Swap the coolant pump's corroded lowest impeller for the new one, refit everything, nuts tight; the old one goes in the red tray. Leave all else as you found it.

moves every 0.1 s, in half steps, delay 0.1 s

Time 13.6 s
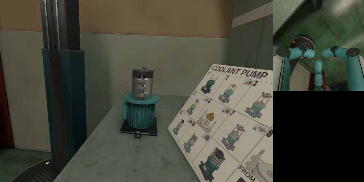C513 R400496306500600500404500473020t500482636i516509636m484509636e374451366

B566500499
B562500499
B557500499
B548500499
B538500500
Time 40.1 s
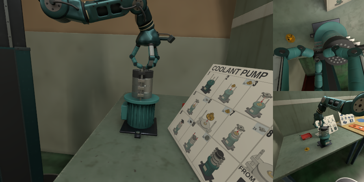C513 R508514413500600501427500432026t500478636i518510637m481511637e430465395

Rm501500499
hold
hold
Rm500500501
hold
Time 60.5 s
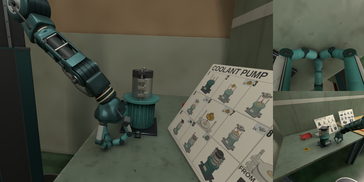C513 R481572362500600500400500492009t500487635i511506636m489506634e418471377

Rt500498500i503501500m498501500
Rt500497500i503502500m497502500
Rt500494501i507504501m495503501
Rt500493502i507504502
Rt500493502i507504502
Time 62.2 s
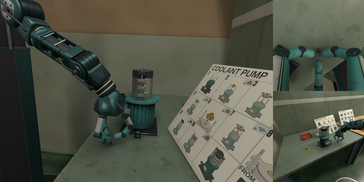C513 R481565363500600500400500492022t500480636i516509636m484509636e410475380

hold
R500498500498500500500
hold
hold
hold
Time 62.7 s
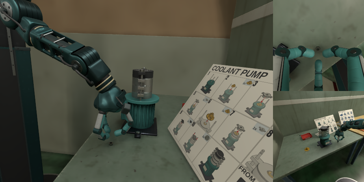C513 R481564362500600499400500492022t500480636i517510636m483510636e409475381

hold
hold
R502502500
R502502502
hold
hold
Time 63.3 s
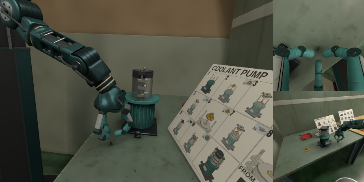C513 R481564363500600500400500492022t500480636i517510636m483510636e409475381

hold
R502482500t500501500i499499500m501500500
R502460502
R504436504500498500500
R507414507
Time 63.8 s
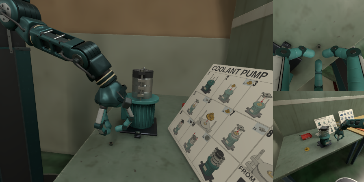C513 R482557363500600499400500492021t500481636i516509636m484509636e406476382

R509396507502498500500
R511386507502496502500
R511382507
R515380511500496502500
R524384522500494502500
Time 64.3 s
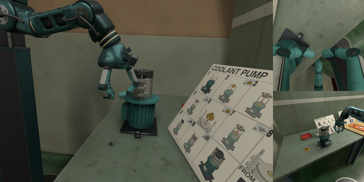C513 R485527365500600500401500489020t500481636i516509636m484509636e404477383

R533392535500490502500
R550412552500484500500
R563436565500480500500
R564464569500480502500
R557484562502480502500
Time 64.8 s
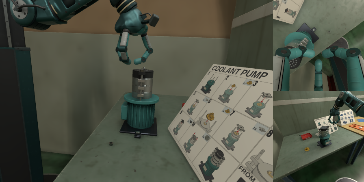C513 R498507379500600499403500476020t500481636i516509636m484509636e419471385

R542496545502486500500
R526498528502492498500
R511498515500496498500
hold
hold
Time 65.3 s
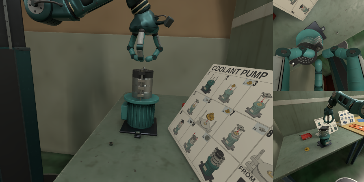C513 R504506386500600500405500468020t500481636i516509636m484509636e425468387

hold
hold
hold
R500500498
hold
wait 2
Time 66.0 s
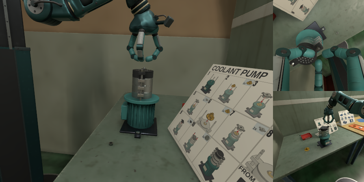C513 R504506386500600500405500468020t500481636i516509636m484509636e424468387

R498512500500494500500
R498524500500490502500
R498534498500488502500
R500532498500488500500
R498528500
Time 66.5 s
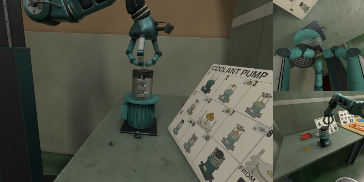C513 R504512386499600500408499461020t500481636i516509636m484509636e424468386

R500520500
R500512500
hold
hold
hold
R500498500500498500500t500505500i496498500m504498500
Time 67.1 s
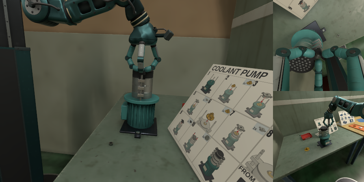C513 R504515386500600500408500460020t500481636i516509636m484509636e423469386

R500498500500496500500
R500500500500494500500i496498500m504498500
R500500500500486500500t500499500i496498500m504498500
R498500498500448500500i496498500m504498500
R498500498500408500500i496498500m504498500
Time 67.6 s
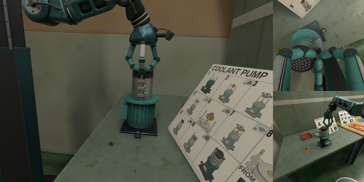C513 R504515386500600500417499444011t500484637i511506636m489506636e425468385

R500500498502386500500t500501499i500500499m500500499
R502500500502380500500t500508495i493496494m507496494
R502502502500378500500t500513491i486491487m513492488
R502500502500380500500t500516489i481489482m517490484
R500500502500380502500
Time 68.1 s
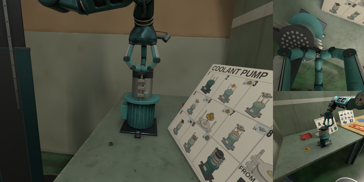C513 R504515385500600500509499400010t500484636i511506636m491505635e440455380

R498500504500388502500
R496500504502428502500
hold
R494500504500496500500
hold
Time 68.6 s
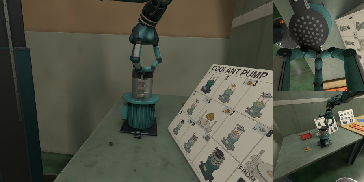C513 R504515385500600501558501419010t500484636i511506636m491505635e451443380

hold
R494500504498502500500t500512492i485491487m513492489
R494500504498504500500t500504498i494497496m505497497
R494500502500506500500t500499500i501500500m499500500
R496502502500514500500t500498500
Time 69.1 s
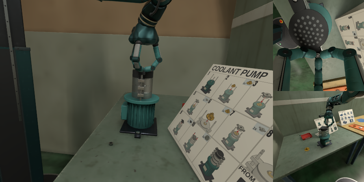C513 R504515385500600501557501418010t500485636i512507637m491505636e450444380

R498502502498550500500t500497500i502501500m498501500
R498502502498588500500t500496500i502501499m497502500
R498502500500608500500t500494500i506504499m493504500
R500502498500614498500t500496500i507504499m493504500
R500500498500614498500t500498500i505503500m494503501
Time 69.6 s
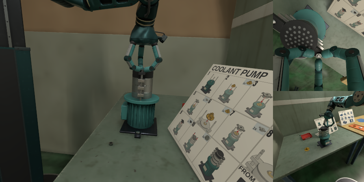C513 R504515386499600500487500401023t500478636i517510636m485509635e437458380

R498500500500612498500i502501500
R498500502500612500500
R500500502500604500500
R502500502500566498500
hold
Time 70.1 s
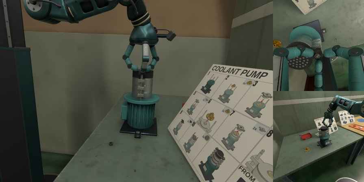C513 R504515386499600500415500447027t500478636i519511636m482511636e425468385

hold
R498500498500500500500
hold
R500500500
hold
R498500500
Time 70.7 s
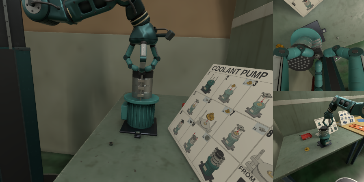C513 R504515386500600500414500449027t500478636i519511636m482511636e424468385

R485500491
R475500488
R479500510
R487502535t500503499
R513502537
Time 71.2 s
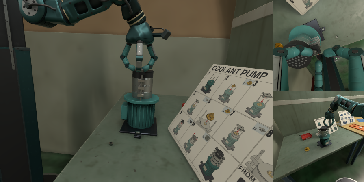C513 R500515388500600500414500449027t500478637i519511636m482511636e421470386

R544498521
R551498488
R545498466i496498499
R510504453
R476500454
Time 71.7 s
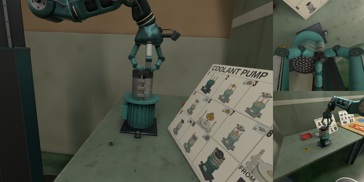C513 R509515386499600501414500449029t500479636i519511636m477513638e428466385

R449500468m505497498
R446500498m505497498
R466502533m502499499
R487506559
R510506567
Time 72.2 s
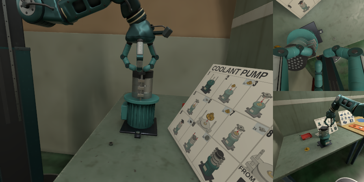C513 R502515385500600501413501450028t500475638i518511636m482510636e421470386

R532500542t500505497
R542496497t500501500m500500501
R537500465
R512504447t500499501i494497498
R480502451i498499500
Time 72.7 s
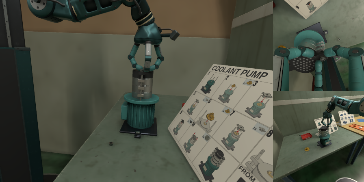C513 R508515385499600501414500449029t500480636i519511636m478513638e428466385

R454500474m504498498
R446500504m505497497
R464500533m501499499
R485504559
R509506565t500506497
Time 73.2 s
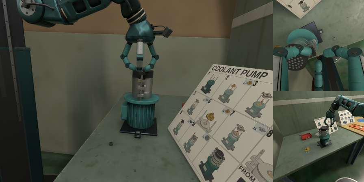C513 R501515385500600501414501450028t500475638i518510637m482510636e421470386

R535500537t500506497
R546496494t500502499
R541500465t500499500i495497498
R514504449i495497497
R478502454i499499499
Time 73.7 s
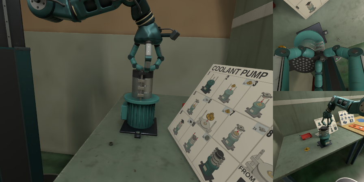C513 R508515385499600501414500449029t500479636i518511637m478513638e428466385

R452500472
R446498502m505497498
R465498535
R487504561m501500500
R509506567t500507496
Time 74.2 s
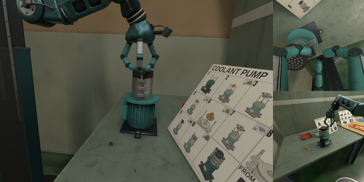C513 R501515386500600501414501449028t500475638i518510636m482510636e421470386

R537500533t500506498
R546496492t500502500
R541498465t500499501
R512504449i494497498
R480502453i498499499
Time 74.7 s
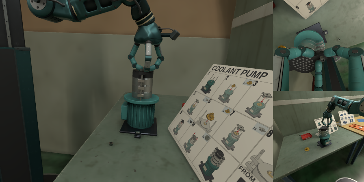C513 R508515385499600501414500449029t500479636i519511637m478513638e428466385

R454500472
R446498502i501500500m505497498
R465500535m502499499
R487504561t500504498
R509506565t500506496
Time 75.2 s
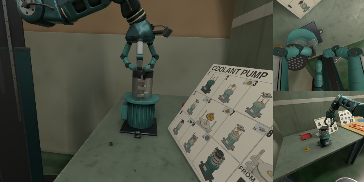C513 R501515386500600501414501450028t500475638i518511636m482510636e421470386

R531498538t500506497m499500500
R524496496t500502499
R508498469t500500501
R498504470i493496497
Rt500498501i497498499
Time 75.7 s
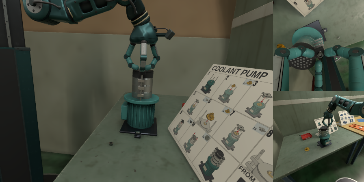C513 R504515386500600501414500449026t500480636i519511637m481511636e424468385

Rt500499500i499500500
hold
R498498500
hold
R504500496
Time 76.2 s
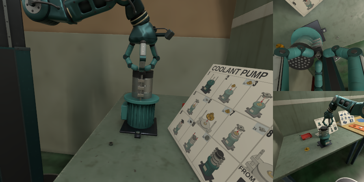C513 R503514386500600500414500449026t500479636i518510637m481511636e424468385

R504500496
hold
hold
hold
R487500493
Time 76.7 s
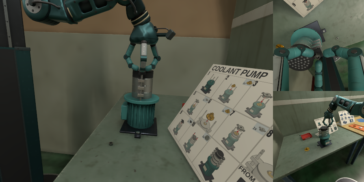C513 R504514385500600500414500449026t500479636i518510637m481511636e424468385

R477500488
R477500510
R487502533
R511502537t500504499
R542498521t500502499
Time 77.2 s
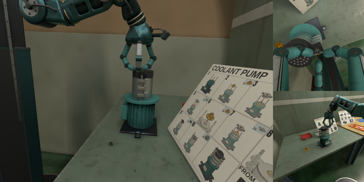C513 R501515389500600500414500449026t500479637i518510637m481511636e422470387

R549498490t500501500
R543500466t500499500
R510502451i497498498
R476500454
R451500468m505497498
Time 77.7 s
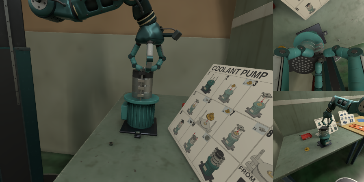C513 R506515383499600500414500449029t500479636i518510636m477513638e427466383

R448498500m506496498
R467500535m502499499
R489504559i501500500
R511508565t500504498
R527506556t500504499
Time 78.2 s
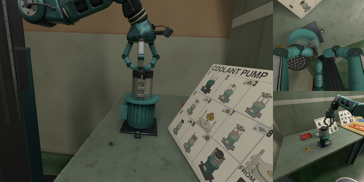C513 R503515387499600501414500450026t500478637i518511636m482510636e422469386

R542494503t500502500m500500501
R535496467t500500501
R510502443t500499500i495497498
R478502448t500499500i498499500
R451504464m504498498
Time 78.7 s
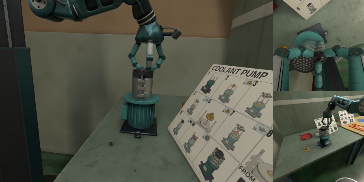C513 R506514383499600500414500449029t500479636i518511636m477513639e427466384

R448498500m506497497
R465500535m502499499
R486504555
R504508546t500503499
R510506529m499500500
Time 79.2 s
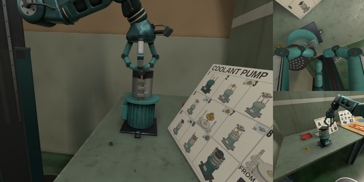C513 R503514383501600500413501451024t500480635i518510637m482510636e422469385

R506502522
R504496506
R502500494
R503502486
R503502488500498500500t500503500i497499500m502499500
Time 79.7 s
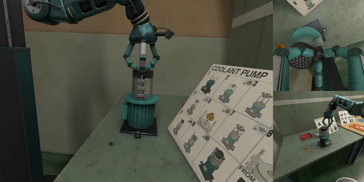C513 R504514386500600500414500449026t500479636i518510637m481511636e424468385

R502500498500488500500t500502499i497498499m503499499
R498498506500478500500t500507496i491495494m509495494
R499496508500474500500t500499500i499500500m501500500
R500498502500478500500t500504498i494497497m505497497
R500500498500486500500t500499502i503502503m498501503
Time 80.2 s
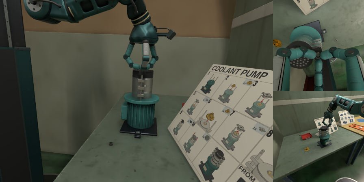C513 R504514386500600500424500435016t500483635i513508634m486508634e426467384

Rt500502499i497498499m503499499
R500500500t500498502i503502503m498501503
Rm498501502
Rt500501502i500500502m500500502
R500500500500498500500t500505501i496498501m504498501
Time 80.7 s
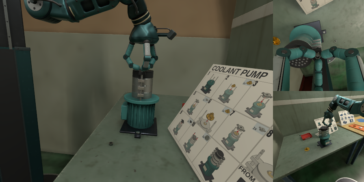C513 R504514386500600500425500433017t500483636i514508637m486508636e427467384

R500500498i495497500
R500500498500496500500t500505500i495497500m505497500
R498500498500488500500t500501499i499499499m501499499
R498502498500448500500t500503497i496498497m504498497
R500502498500408502500t500506495i493496494m507496494
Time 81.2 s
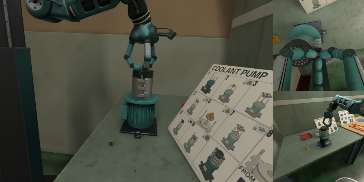C513 R504514386500600500438500422010t500485637i511506637m489506637e428465383

R500500498500386502500t500508494i491495492m509495493
R500500498502380500500i492495493m508495494
R500500498502380500500t500507496i492495494
R498498500502388500500
R496494500500428502500
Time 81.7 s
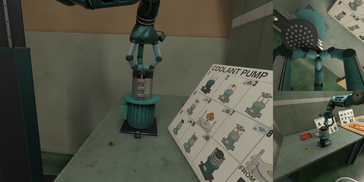C513 R504514386501600500535500406008t500486636i510506636m490506636e445450380

R496492498500470502500
R498494498
R498494498
hold
Ri491494492m507496495
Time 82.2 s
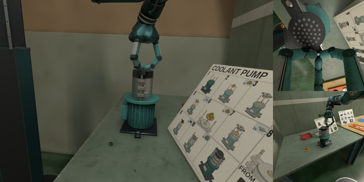C513 R504513386500600500547500412008t500487636i510506637m490506636e448447380

R498498498500502500500t500505497i493495494m505497496
R498498498500504500500t500502499i497498498m502499499
R498498498500506500500t500499500i501500500m499500500
R498498498500506500500t500498500i501501500m499501500
R498498498500512500500t500497500i502501500m498501500
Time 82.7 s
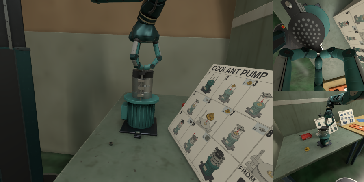C513 R504513386500600500545500411009t500486636i511507637m490506636e447447380

R500500500500546500500t500497500i503501500m497502500
R502502500500582500500t500497500i504502500m496502500
R500504500500602500500m496502500
R498502500500606500500i502501499
R496502500500606500500
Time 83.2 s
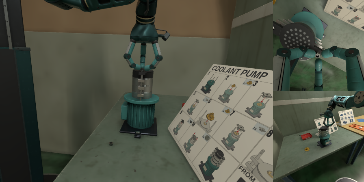C513 R504513385499600500477500403018t500483637i515509637m486508636e436459381

R498502500500606498500
R500502502500606498500
R500502502500606500500
R500502502500606500500
R500502502500598500500
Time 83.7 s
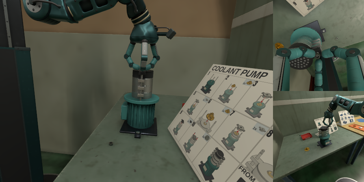C513 R504514385499600500407500463018t500482637i515509636m485509636e424469386

R500502502500562498500
R500500500498524500500
hold
R500500500500500500500
hold
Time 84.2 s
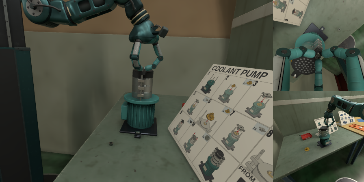C513 R504514385500600500400500490018t500482637i515509636m485509636e422470388

R498500500
Rt500503500i498499500m502499500
R498500500500498500500t500506500i496498500m504498500
R500500500500496500500
R500500500500494500500t500500499i496497500m504498500
